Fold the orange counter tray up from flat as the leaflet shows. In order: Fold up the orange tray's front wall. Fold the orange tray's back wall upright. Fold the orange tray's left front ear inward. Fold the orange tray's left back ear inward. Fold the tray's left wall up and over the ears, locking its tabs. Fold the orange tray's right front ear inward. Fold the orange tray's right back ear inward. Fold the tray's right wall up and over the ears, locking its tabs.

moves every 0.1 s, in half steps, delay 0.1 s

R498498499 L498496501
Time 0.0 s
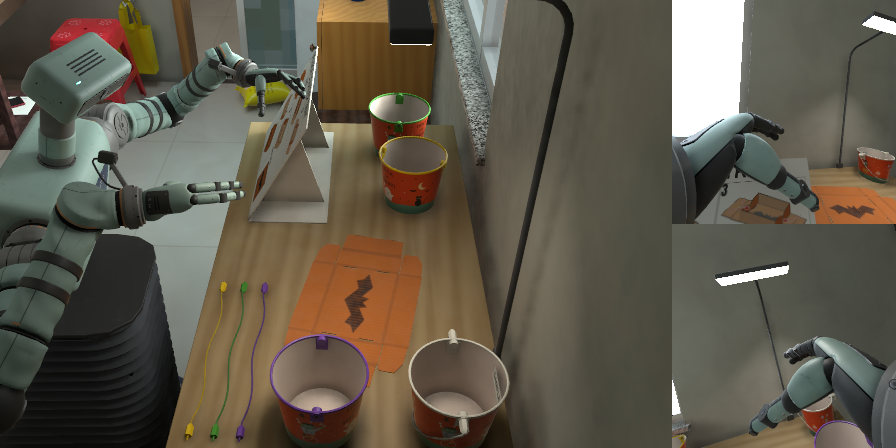C539 R453657466567532567574462445081t513490603i518589604m503590605e383689389 L469687587535547419410542486081t513510603i518411604m503411605e387727650

R494488500 L496488499e486472510
R492470500499500498500e492472500 L493470498499500498500e464424525
R489456499e485456500 L492454500e454390526
R491452498e482446501 L492452500e460386518
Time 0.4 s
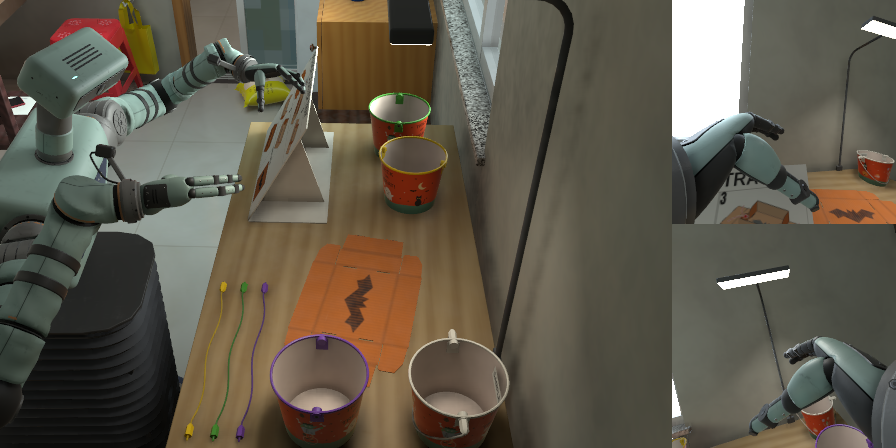C539 R453653466567532567574461445081t513490603i518589604m503590605e382687389 L468683587535546419411542486081t513510603i518411604m503411605e383718653

R498458499e482444501 L496460501e468396512
R504474499e487456500 L504476501e477412507
R508492500501500502500e496478501 L507492502501500502500e483438507
Re501494502 Le493472504
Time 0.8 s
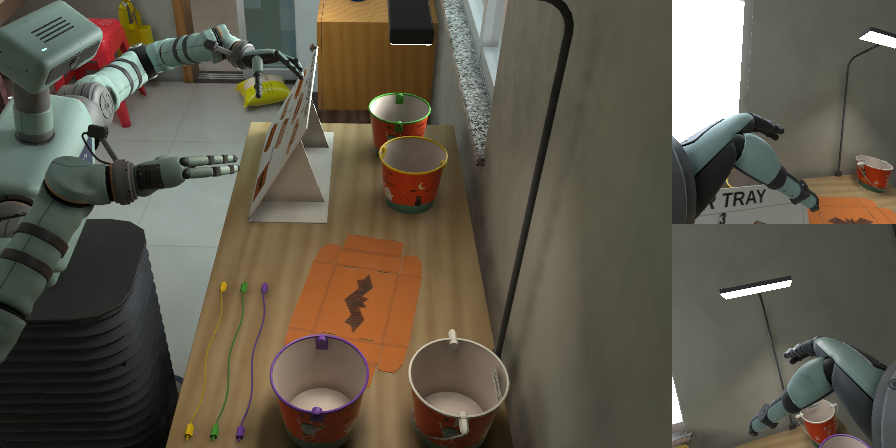C539 R452645466567531567574461445081t513490603i518589604m503590605e378676389 L468675587535546419411543486081t513510603i518411604m503411605e375695656

L502500499
hold
hold
hold
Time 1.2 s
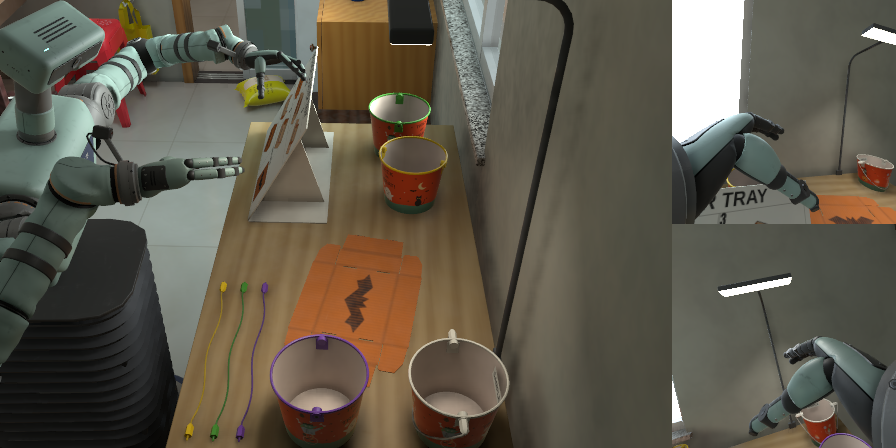C539 R453646466567532567574461445081t513490603i518589604m503590605e378675389 L469676587535547419410542486081t513510603i518411604m503411605e374692657

B502494501
B506482503
B510469506
B514458508
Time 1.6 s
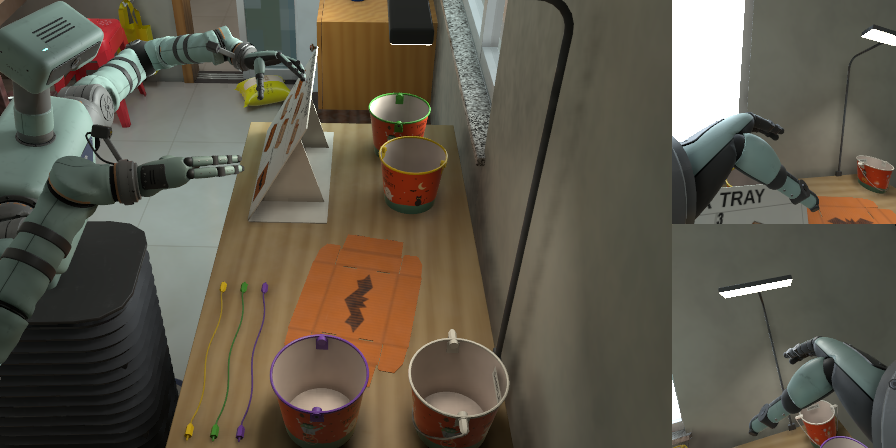C539 R454646464567532567574461446081t513490603i518589604m503590605e380675386 L469676585535546419410542485081t513510603i518411604m503411605e375692653

B517450509
B519445510
B519444511
B518447510
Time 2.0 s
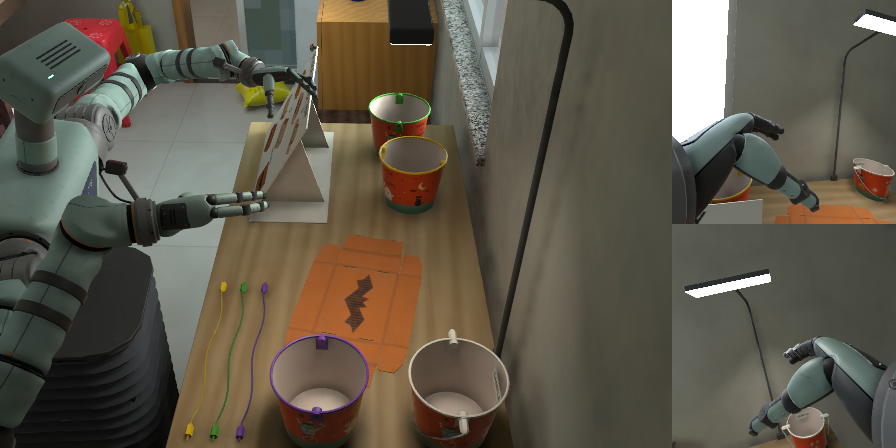C539 R466647442564532570576462447081t513490603i518589604m503590605e392676366 L477676564538547420411542483081t513510603i518411604m503411605e380691633

B516453509
B513462507
B509473505
B504486502
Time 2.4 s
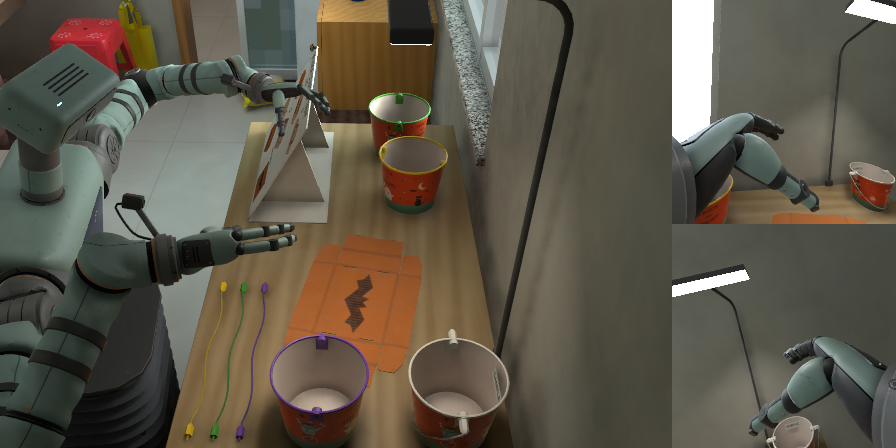C539 R475647425563531571577462449081t513490603i518589604m503590605e404675347 L483676547540547421411542480081t513510603i518411604m503411605e384692614

hold
hold
hold
hold
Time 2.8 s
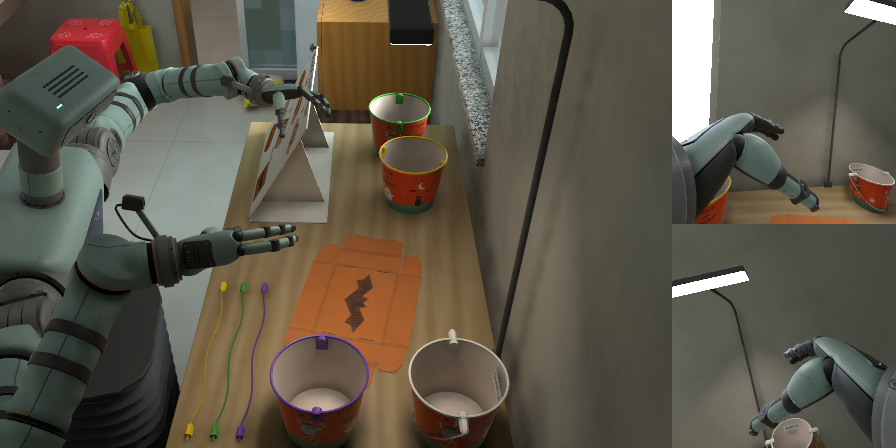C539 R474646425563532571577461450081t513490603i518589604m503590605e406674343 L483676548540546421411542480081t513510603i518411604m503411605e384692610

hold
hold
hold
hold
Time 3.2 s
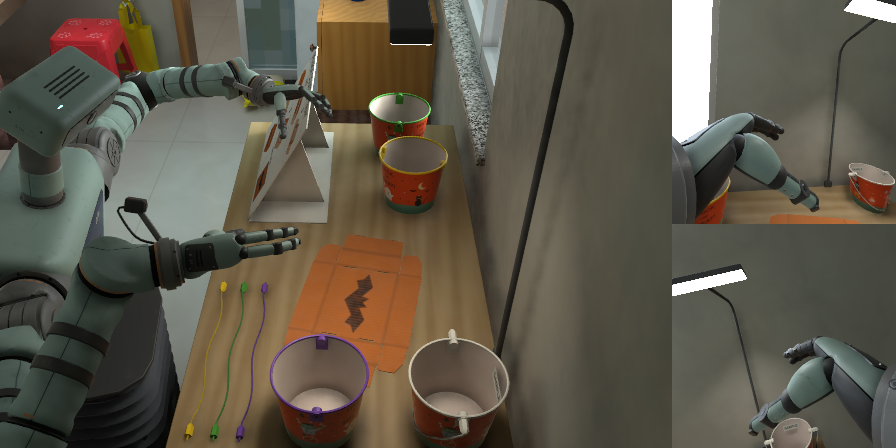C539 R475646424562532571577462449081t513490603i518589604m503590605e406675343 L484676547540547421411542480081t513510603i518411604m503411605e385692610

R497496503
hold
L502500500502500500500
R497498497 L510514500508500498500
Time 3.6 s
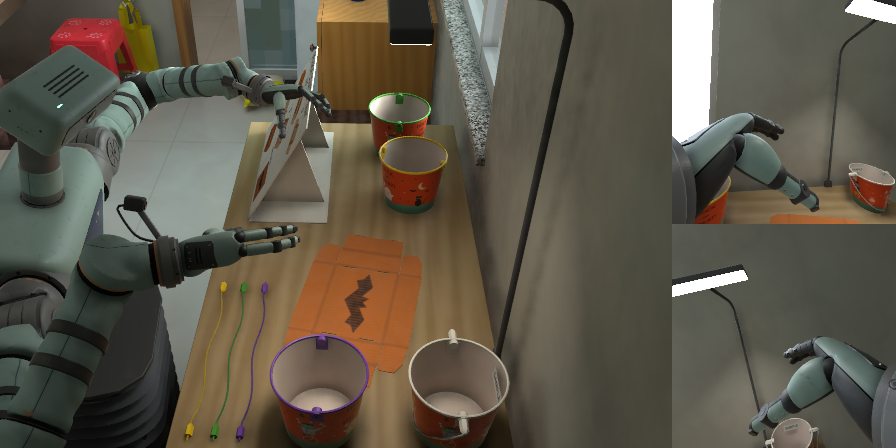C539 R475646425563532571577461450081t513490603i518589604m503590605e406675343 L483676547540547421411542480081t513510603i518411604m503411605e385692610

L525536502519502495500
L541562499532508495500e545530490
L553586488544512494500e562536484
L558604474553518492500e571530479
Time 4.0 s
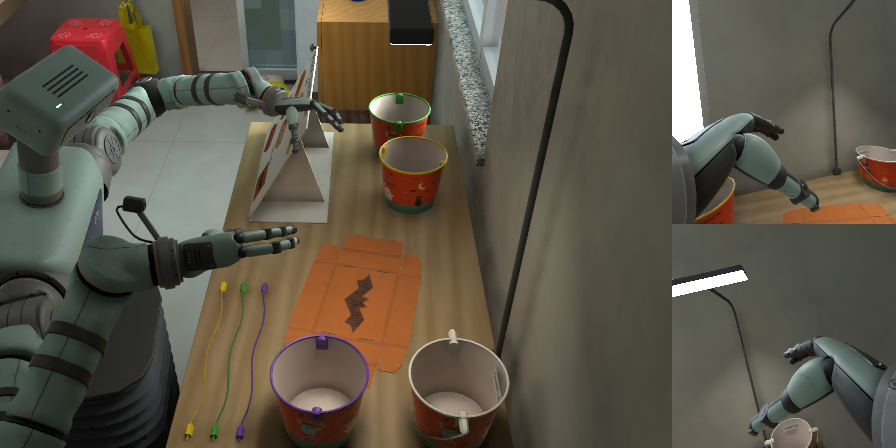C539 R475646424563532571577461449081t513490603i518589604m503590605e406675343 L491687547538559429412547492081t513510603i518411604m503411605e390695609

L558612458562526492500e580522473
L551610447568534490500e585514468
L540602443567538488500e582506464
L529586450559534488500e568498468
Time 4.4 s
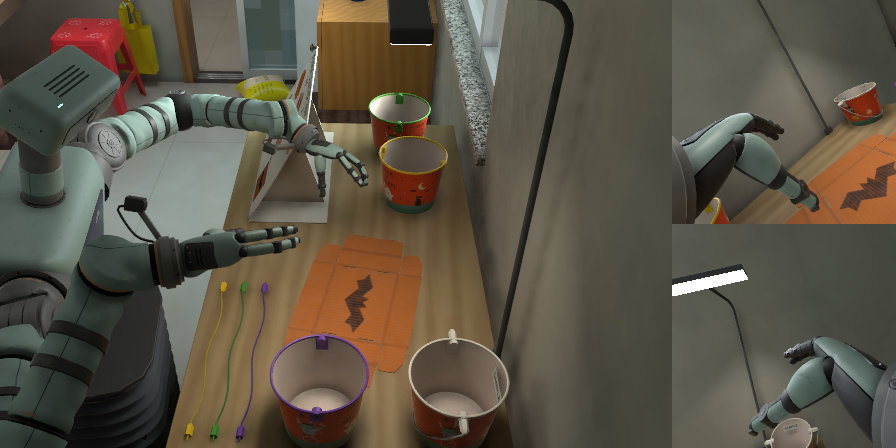C539 R475646424563532571577461449081t513490603i518589604m503590605e406675343 L503713538531584456419547534081t513510603i518411604m503411605e407701603

L520560462547528491500e553492473
L510536479532520495500e535494482
L502514491514510497500e516498490
hold
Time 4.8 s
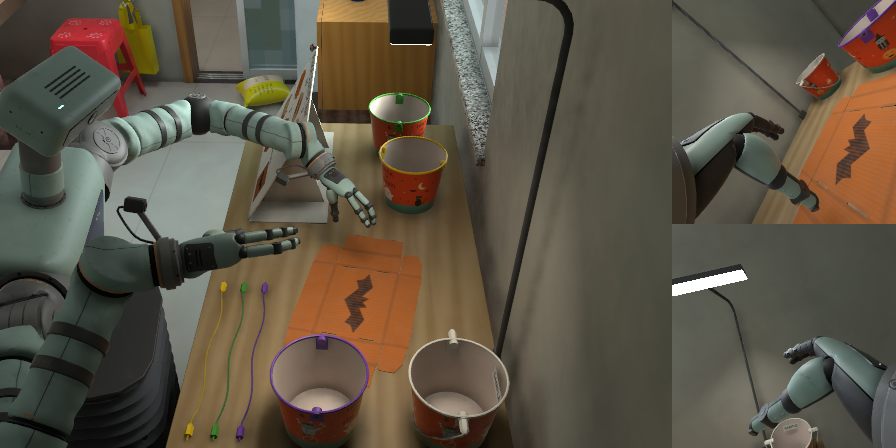C539 R475646424563532571577461449081t513490603i518589604m503590605e406675343 L507726531530593478431537562081t513510603i518411604m503411605e419700598

hold
hold
hold
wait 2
R496496501 L496494501
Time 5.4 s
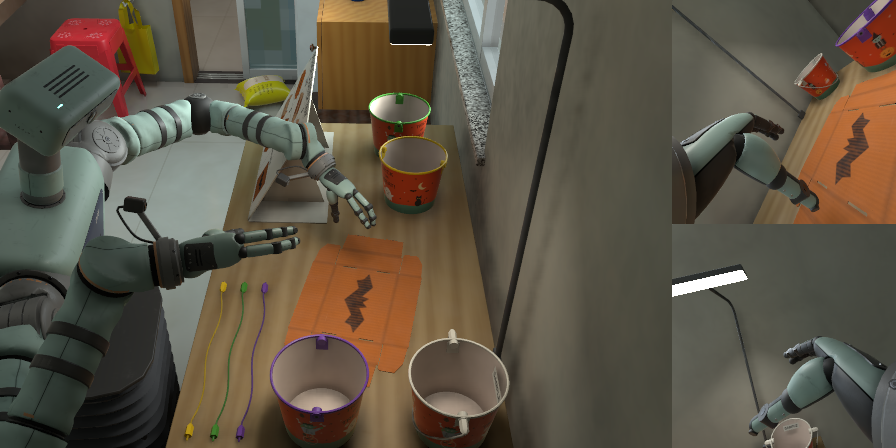C539 R475646424563532571577461450081t513490603i518589604m503590605e406675343 L507726531530593478431537562081t513510603i518411604m503411605e419699598

hold
hold
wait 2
R501500496502502501500
R510508489505504505500e508512500
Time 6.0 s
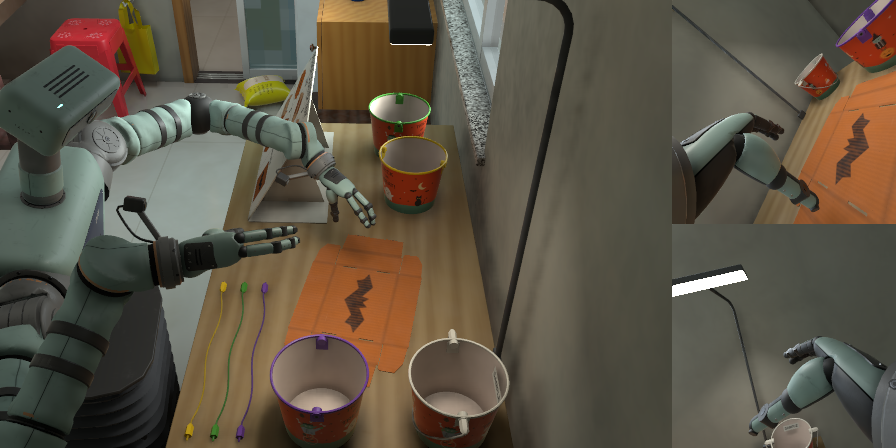C539 R475646424563532571577461450081t513490603i518589604m503590605e406675343 L507726532530593478431537562081t513510603i518411604m503411605e419699598

R521520483509504510500e517524504
R532532480512506518500e528534504
R543546480514508524500e532540505
R549562489515506527500e544548514
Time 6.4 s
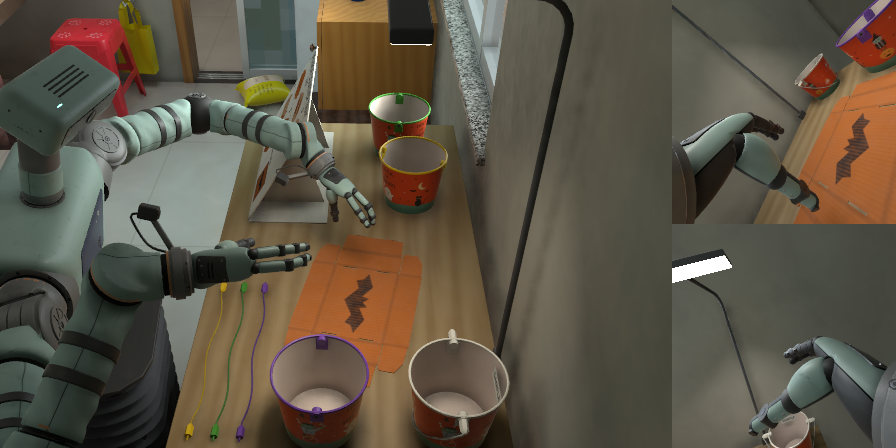C539 R480651421562532571578471445081t513490603i518589604m503590605e409681344 L507726532530593478431537562081t513510603i518411604m503411605e419699598

R553576506514504532500e558554521
R553588527511500537500e569552531
R548598555505496540500e580548545 L498496500
R538606584497490542500e592544559
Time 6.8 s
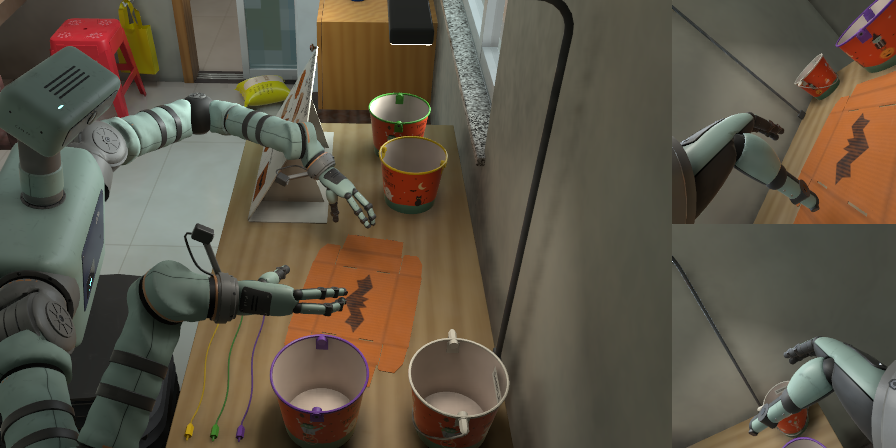C539 R492669422555539573581497441081t513490603i518589604m503590605e421692348 L507726531530593478431537562081t513510603i518411604m503411605e419699598

R524608611489484540500e597534574
R508606632478480536500e600522588
R488598640468476530500e597506601
R468594643458472522500e591494608
